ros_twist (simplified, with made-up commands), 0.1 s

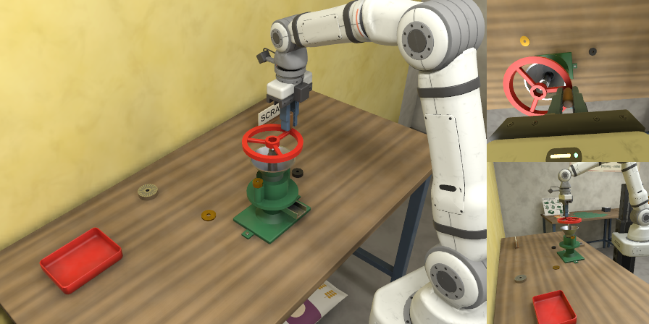R 109 -506 1082, -1 1 -100, -95 -32 0, 17. Base. Camera 644 321 1709, -35 -72 -60, -88 46 -3

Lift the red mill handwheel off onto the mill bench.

twist: {linear: {x: -0.125, y: 0.002, z: 0.071}, angular: {x: 0.00, y: 0.00, z: 0.00}}
gripper: {position: 0.000}
cmd_vel: {linear: {x: 0.000, y: 0.000}, angular: {z: 0.00}}
